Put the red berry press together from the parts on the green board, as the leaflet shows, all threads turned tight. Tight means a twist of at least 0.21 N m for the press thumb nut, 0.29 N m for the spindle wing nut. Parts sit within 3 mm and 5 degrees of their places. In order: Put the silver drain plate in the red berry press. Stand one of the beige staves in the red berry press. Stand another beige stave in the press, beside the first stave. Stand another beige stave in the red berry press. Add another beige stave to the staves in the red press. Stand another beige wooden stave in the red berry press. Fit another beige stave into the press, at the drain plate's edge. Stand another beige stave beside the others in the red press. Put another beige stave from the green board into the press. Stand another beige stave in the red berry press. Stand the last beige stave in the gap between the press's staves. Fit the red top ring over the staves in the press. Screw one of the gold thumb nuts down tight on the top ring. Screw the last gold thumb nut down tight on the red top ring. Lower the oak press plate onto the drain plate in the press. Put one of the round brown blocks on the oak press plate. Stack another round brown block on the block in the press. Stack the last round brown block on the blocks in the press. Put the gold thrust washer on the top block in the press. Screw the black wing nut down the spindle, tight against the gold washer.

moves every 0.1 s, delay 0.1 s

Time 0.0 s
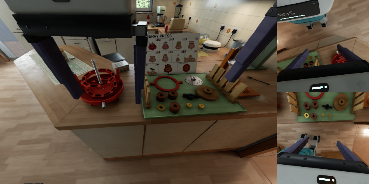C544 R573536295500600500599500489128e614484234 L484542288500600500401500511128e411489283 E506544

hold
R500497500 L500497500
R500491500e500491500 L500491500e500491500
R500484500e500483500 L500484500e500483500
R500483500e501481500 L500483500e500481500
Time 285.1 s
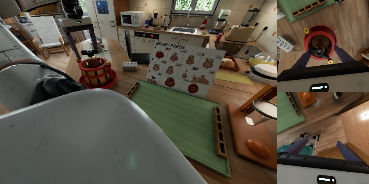C544 R593535205500600500553500415128e571487136 L430561388499600499437498422100e408506320 E558544

L499500463500491499500
L486500468499491499500
L476500476499491499500
L471500489499491499500
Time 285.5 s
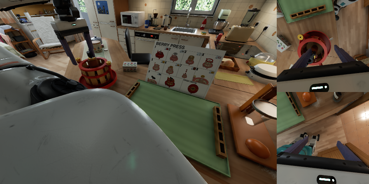C544 R593535205500600500553500415128e571487136 L428561374500600499448499415100e402503306 E558544

L469501501499491500500
L474501515499491500500
L482501525500491500500
L494501531500491501500
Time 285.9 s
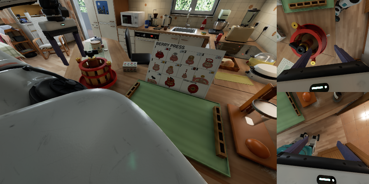C544 R593535205500600500553500415128e571488136 L417561376501600499460499408100e400504304 E558544

L506501533500491501500
L520501529500491501500
L530501522501490500500
L537501511501491500500
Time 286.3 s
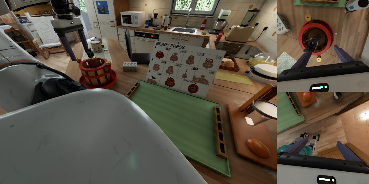C544 R593535205500600500553500415128e571488136 L421561389500600498473498404100e406504316 E558544

L539500498501491500500
L536500484501491500500
L529500474500491500500
L516500468500492499500
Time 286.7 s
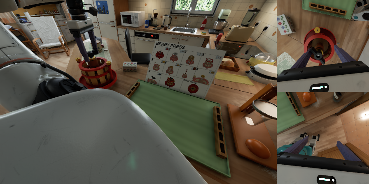C544 R593535205500600500553500415128e571487136 L437562386500600499488499401100e409502318 E558544

L504500465500492499500
L491500468499491499500
L480500474499491499500e484507475
L472501487499491500500e486511483
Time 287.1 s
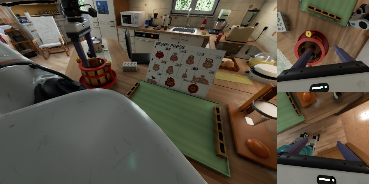C544 R593535205500600500553500415128e571488136 L437562372501600499501499400100e404499307 E558544

L469501500499491500500
L472501513499491500500
L479500524500490500500
L490501532500490501500
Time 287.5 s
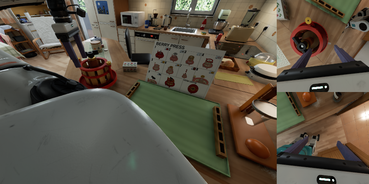C544 R593536205500600500553500415128e571488136 L425562374501600499514499401100e401502303 E558544

L502501536500491501500
L516501534501491501500
L527501528501491500500
L535501517501491500500
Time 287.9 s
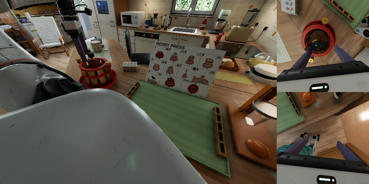C544 R593535205500600500553500415128e571488136 L428562388501600499528499404100e407502315 E558544

L539501505501491500500
L538501491500492500500
L532500480500492499500
L520500472501491499500
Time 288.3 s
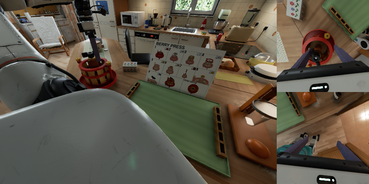C544 R593536205500600500553500415128e571488136 L443563388500600499541499409100e412500321 E558544

L508500467500491499500
L494500469500491499500
L483500474500491499500e483504474
L474500485499491500500e483512482
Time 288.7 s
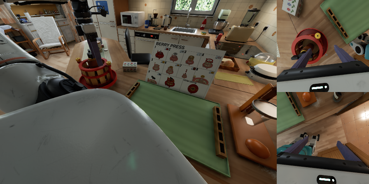C544 R593536205500600500553500415128e571488136 L445563376501600501554500416100e408497311 E558544

L469500497499491500500
L470501511499491500500
L475501523500491500500
L485501532500491501500
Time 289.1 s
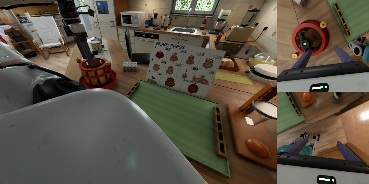C544 R593535205500600500553500415128e571488136 L433563376502600500564499424099e403500306 E558544

L495501538500491501500
L510501538500491501500e521499533
L522501533501491500500e523498531
L528501523501491500500e519499522
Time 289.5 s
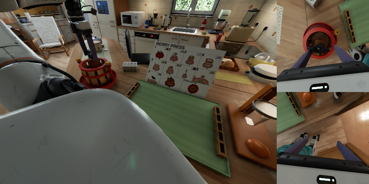C544 R593535205500600500553500415128e571488136 L433563392501600499574498433100e410501319 E558544

L528500512501491500500e514499515
L524500505501491500500
L519500501501492500500
L514500500501492500500
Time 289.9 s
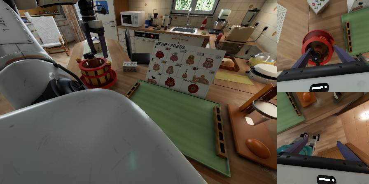C544 R593535205500600500553500415128e571487136 L444563396501600500583499444100e417500326 E558544

L509500501500492499493
L499500503500495499500
L489500505500498500479
L478500504
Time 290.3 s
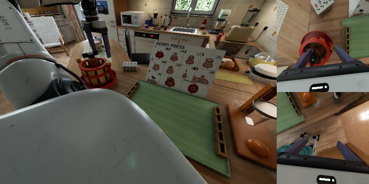C544 R593535205500600500553500415128e571487136 L446563397501600500588499453090e418499327 E558544

L473500502500500500485
L472500497
L475500492500500500491
L482500490
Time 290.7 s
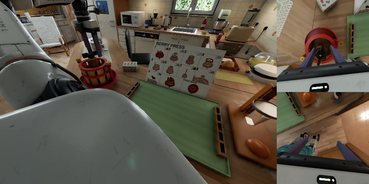C544 R593535205500600500553500415128e571487136 L435564397501600500588499453057e416500325 E558544

L489500491
L495500495
hold
hold
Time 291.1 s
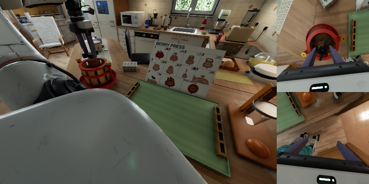C544 R593535205500600500553500415128e571487136 L430563394501600500588499453056e412500321 E558544

hold
L500500500500500500465
hold
hold
hold
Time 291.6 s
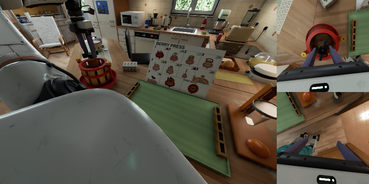C544 R593535205500600500553500415128e571487136 L430564394501600500588499453044e413500321 E558544

hold
hold
L501500500500508500500
L501500500500522500500
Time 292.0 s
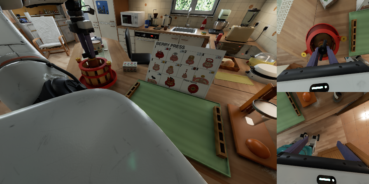C544 R593535205500600500553500415128e571487136 L430564394501600500588499452033e413500321 E558544

L501500500500532500500
L501500500500535500500
L501500500500535500500
L501500500501535499500
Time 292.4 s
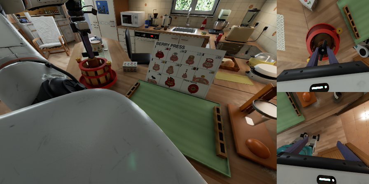C544 R593535205500600500553500415128e571487136 L430564394501600500557500418033e411502322 E558544

L501499500501530499500
L501499500500522500500
L501499500500518500500
L501499500500516500500
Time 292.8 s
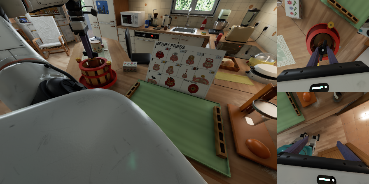C544 R593535205500600500553500415128e571487136 L430564394501600500520500402033e410505322 E558544

L501499499500516500500
L501499499500516500500
L501499499500517499500
L501499499500518499500
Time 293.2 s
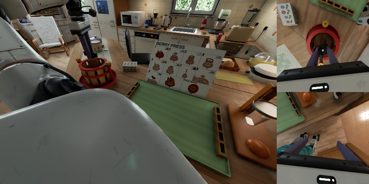C544 R593535205500600500553500415128e571487136 L430564394501600500498500400034e410506322 E558544

L500499499500514500500
hold
hold
L500499499500502500510
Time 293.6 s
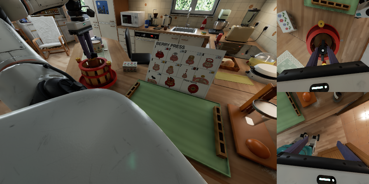C544 R593535205500600500553500415128e571487136 L430564394501600500483500401035e409507323 E558544

hold
hold
hold
L500500500
hold
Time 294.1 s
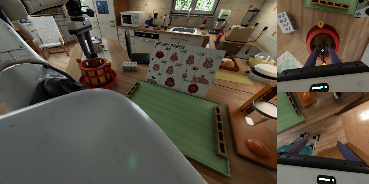C544 R593535205500600500553500415128e571487136 L430563394501600500482500402045e409507323 E558544

hold
hold
hold
L500491500
L501482499500500500506
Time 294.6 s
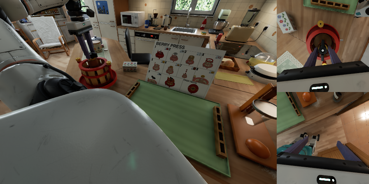C544 R593535205500600500553500415128e571487136 L430564394501600500482500402045e409507323 E558544

L503474492
L505472483500500500522
L509477470e493485476
L512485459500500500537
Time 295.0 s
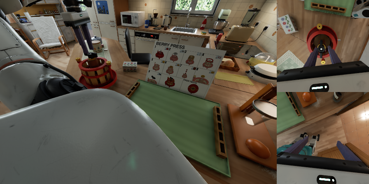C544 R593535205500600500553500415128e571487136 L432554391501600500482500402045e410503321 E558544

L514489454
L514490454499499500513
L513491457
L512492462499500499505
